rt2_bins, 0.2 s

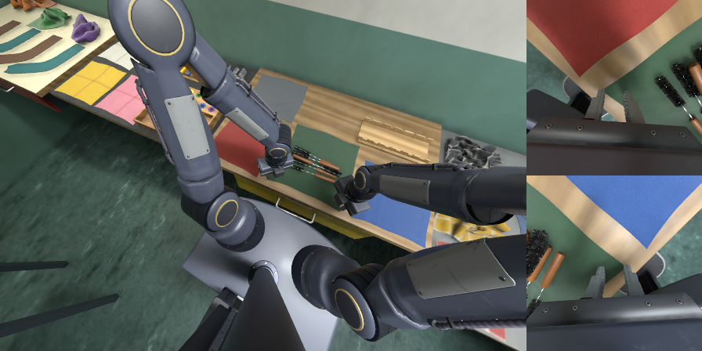R 298 -119 847, 0 0 -100, -67 -75 0, 30. L 280 133 848, 0 1 -100, 74 -67 -1, 30. Base. Head 30 66. Camera 23 30 1464, 35 20 -91, 50 -87 0

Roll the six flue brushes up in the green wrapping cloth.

0 128 129 128 128 128 128 185 128 128 128 128 128 128 186 128 128 128 128 128
